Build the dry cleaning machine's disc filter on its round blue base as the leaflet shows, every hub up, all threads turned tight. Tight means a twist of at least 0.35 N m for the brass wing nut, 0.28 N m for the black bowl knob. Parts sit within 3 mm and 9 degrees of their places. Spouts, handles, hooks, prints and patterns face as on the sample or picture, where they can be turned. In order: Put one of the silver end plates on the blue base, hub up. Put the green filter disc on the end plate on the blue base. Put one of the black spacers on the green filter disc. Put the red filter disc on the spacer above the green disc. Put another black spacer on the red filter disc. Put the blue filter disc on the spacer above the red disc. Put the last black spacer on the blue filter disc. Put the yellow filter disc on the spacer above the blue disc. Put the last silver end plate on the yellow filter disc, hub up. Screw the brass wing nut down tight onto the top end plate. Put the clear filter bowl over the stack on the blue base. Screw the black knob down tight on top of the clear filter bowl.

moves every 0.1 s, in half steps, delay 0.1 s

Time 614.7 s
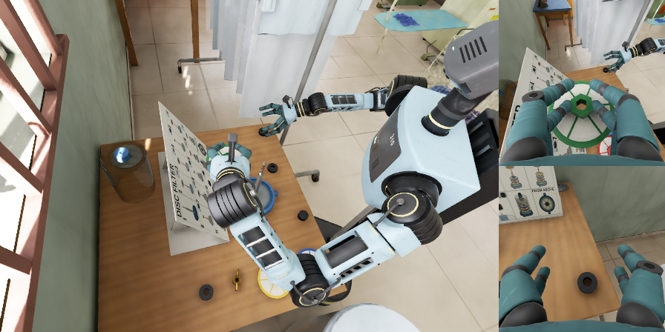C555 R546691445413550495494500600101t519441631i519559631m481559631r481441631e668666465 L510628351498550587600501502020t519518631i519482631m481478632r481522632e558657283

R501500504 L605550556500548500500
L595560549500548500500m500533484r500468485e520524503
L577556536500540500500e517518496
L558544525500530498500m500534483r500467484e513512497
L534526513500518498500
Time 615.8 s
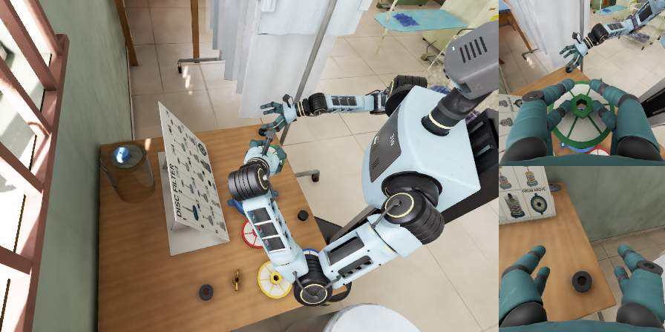C555 R546691447413550498498500600101t519441631i519559631m481559631r481441631e669667464 L536642365532550580593500462020t519518631i519482631m481478632r481522632e563664285

Lr500463480
R500500498 L500500498m500539479r500462480
Lr500462479
Lr500461479
R502498499 Lm500540478
hold
Lr500460478
hold
R502508499t500512500i500489500m500487500r500511500 L502512499500496500500
R502524499t500513500e502514484 L503532497500492500500
R504544499t500512500i500489500m500487500r500511500e507526465 L505560497500490500500
R504558499t500512500i500489500m500488500r500511500e509536449 L502588499
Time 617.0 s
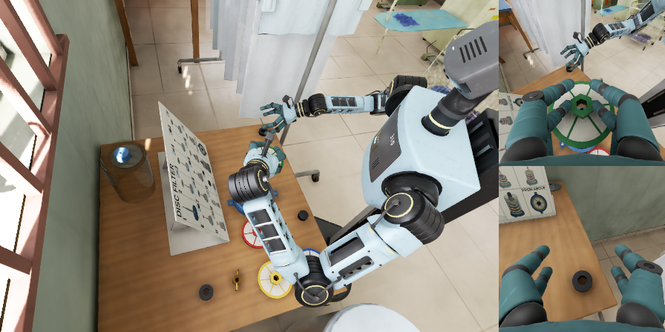C555 R546693447413550498498500600086t519450631i519552632m481551631r481448632e669668463 L536644365531550581593500464020t519518631i519482631m481478632r481522632e565665284

R504562501t500512500i500489500m500487500r500511500e508534446 L502598499500496500500
R502552500t500512500i500489500m500487500r500511500e503528455 L502590499
R502536500t500512500i500489500m500488500r500511500e502518469 L502578499
Rt500512500i500489500m500488500r500511500e500510485 L502572499
Rt500511500i500488500m500488500r500512500 L502582500
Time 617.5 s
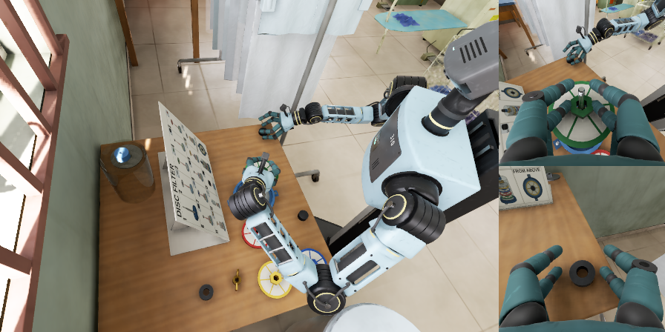C555 R546704447413550498498500600054t519467631i519537631m481534631r481462632e670674453 L536662364528550582594500467020t519518631i519482631m481478632r481522632e575671281

R502500499t500505500i500488500m500495500r500512500 L502598499
Rt500504500i500494500m500495500r500506500 L502612499
Ri500494499m500499500r500501499 L502614499
Rt500504499i500495498m500492498r500507498 L502600499
Rt500509497i500486495m500484495r500516495 L502574499
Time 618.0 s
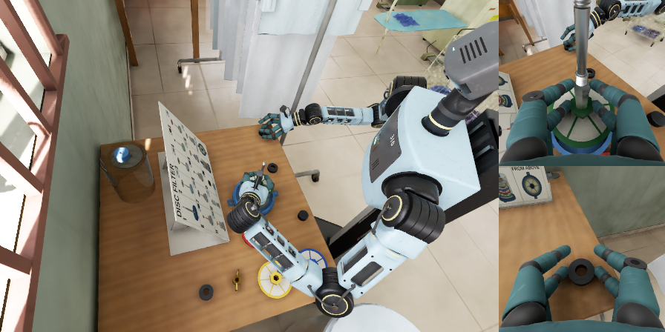C555 R546705447413550498498500600031t519477631i519525631m481526631r481471632e670675453 L536683364529550582594500467020t519518631i519482631m481478632r481522632e583675280

Rt500514495i500479492m500475491r500525492 L502546499
Rt500513495i500481492m500475490r500527491 L502522499
Rt500493502i500508503m500497500r500506500
Rt500488504r500507500
Rm500496500r500509500
